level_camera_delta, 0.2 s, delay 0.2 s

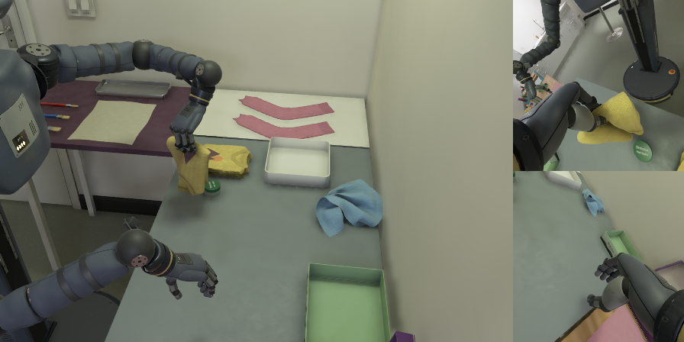R -142 894 736, -1 100 0, 88 1 48, 40, tips 15 19 125, 21 74 125, 4 74 125, -13 75 122, -28 77 109. L -197 819 1194, 4 100 0, 64 -3 76, 1, tips 13 -35 126, 22 -51 126, 5 -52 127, -13 -47 122, -27 -48 110. Base. Camera 1042, 1 60 80, 100 -1 0

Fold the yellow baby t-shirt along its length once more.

R500500500500500500501t500500500m500500500l500500500 L525498538500467502499t505471488i498515494m500508496r500500500l500500500 B500500500
